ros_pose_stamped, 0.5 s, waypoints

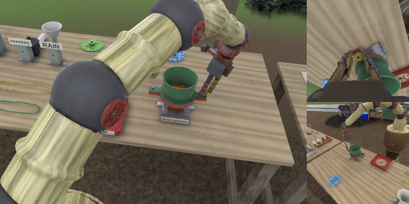R 673 -438 117, 12 16 -98, -78 63 0, 36. Camera -123 -202 829, 71 -3 -71, 2 -100 5
pose: {position: {x: 0.6725, y: -0.4380, z: 0.1174}, orientation: {x: -0.427, y: 0.899, z: 0.045, w: 0.091}}
gripper: {position: 0.0358}

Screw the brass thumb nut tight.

pose: {position: {x: 0.6746, y: -0.4378, z: 0.1172}, orientation: {x: -0.819, y: 0.565, z: 0.086, w: 0.056}}
gripper: {position: 0.0259}
